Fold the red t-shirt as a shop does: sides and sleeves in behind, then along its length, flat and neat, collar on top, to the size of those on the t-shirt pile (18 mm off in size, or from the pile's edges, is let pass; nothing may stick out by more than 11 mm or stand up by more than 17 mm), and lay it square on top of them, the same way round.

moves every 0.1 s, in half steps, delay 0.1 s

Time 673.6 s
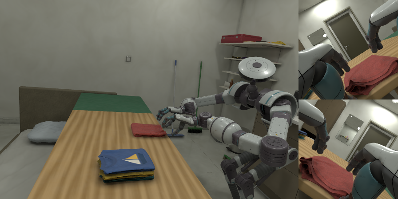C513 R541627615443578474427437472070t521513653i530603655m506603655e616618750 L548627581438578502578562501070t521487653i530397655m506396655e664604481

R515512503 L516512505500500500500e507504496
R510512501 L513512502
R507512501 L505514502
R502514499 L502516499
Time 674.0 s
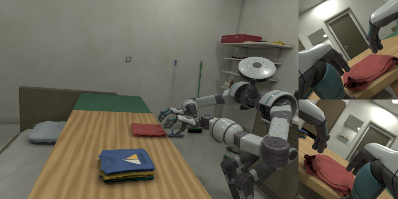C513 R544630616443578474428437471070t521513653i530603655m506603655e618619751 L551629582437578502578563501070t521487653i530397655m506396655e665604481

R499516498499500498500e500500500 L498514501
R497516499501500497500 L497514499501500497500
R498516501501500497500 L497516499
R498518501502500495500 L499518498502500495500
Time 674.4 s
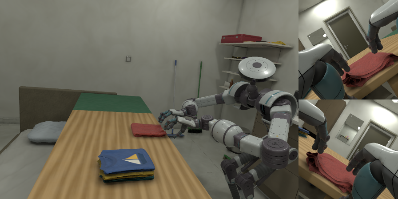C513 R544633616443578474427438471070t521513653i530603655m506603655e618619751 L551632582438579502579562502070t521487653i530397655m506396655e665606481

R500518500 L500518500
R499510498501500497500 L500510500501500497500
R500504500
hold
